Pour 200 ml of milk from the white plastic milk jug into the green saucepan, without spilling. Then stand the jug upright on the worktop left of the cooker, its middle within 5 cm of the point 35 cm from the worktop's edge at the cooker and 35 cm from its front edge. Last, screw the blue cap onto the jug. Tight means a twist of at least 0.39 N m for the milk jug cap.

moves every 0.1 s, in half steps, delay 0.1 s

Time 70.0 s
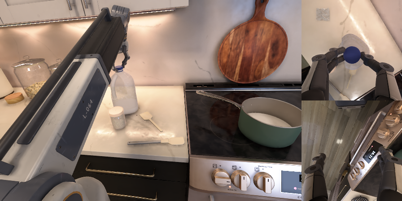C531 R609581283500600500466500594126t500425646i512574647m488574647e589525269 L457558438474593526571500570034t500527645i512477646m488477646e468509398

hold
hold
L499498498500502500500
L499502496500514500500
L499506496500528500500
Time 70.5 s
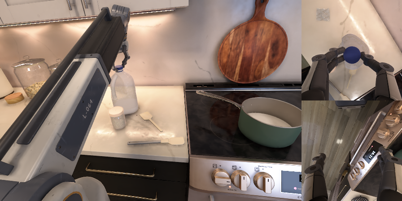C531 R609581283500600500466500594126t500425646i512574647m488574647e589525269 L457558438474593527571500570034t500527645i512477646m488477646e468509398

L497510497500534500500
L497512497500536500500t500473489i500522492m500520493
L497510497500536500500t500470488i500524491m500522492
L497510497500536500500t500467486i500526490m500525491
L496510500497536499500
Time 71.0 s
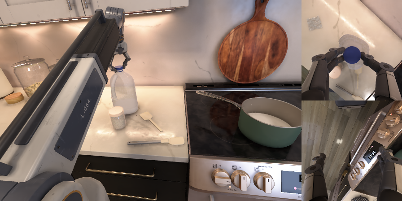C531 R609581283500600500466500594126t500425646i512574647m488574647e589525269 L456558438483593534589500546033t500527645i512477646m488477646e464510394

L496510500497534499500
L496510500500534500500
L496510500500536500500
L496510500498536501500
L496510500498536501500
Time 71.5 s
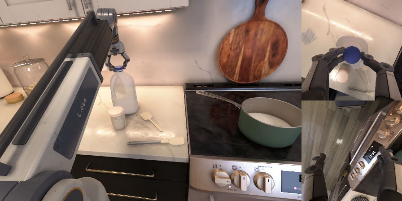C531 R609581283500600500466500594126t500425646i512574647m488574647e589525269 L456558438494593538599500515033t500527645i512477646m488477646e457511391

L496510500498536501500
L496510500498536501500
L496510500500534500500
L496512500500534500500
L496510500498536501500
